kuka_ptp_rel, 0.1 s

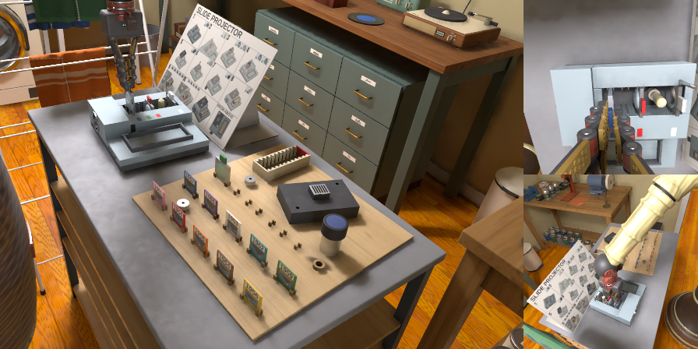R joints -50 49 25 61 -4 49 -41, 496 528 147, -1 -9 -100, 100 7 -1, 5. Torso joints 396. Base. Camera 226 -590 671, 44 69 -58, 87 -48 10

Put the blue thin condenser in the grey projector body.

PTP_REL {A1 0.17, A2 -0.21, A3 0.25, A4 0.26, A5 0.36, A6 -0.65, A7 -0.39}
GRIP(0.0)
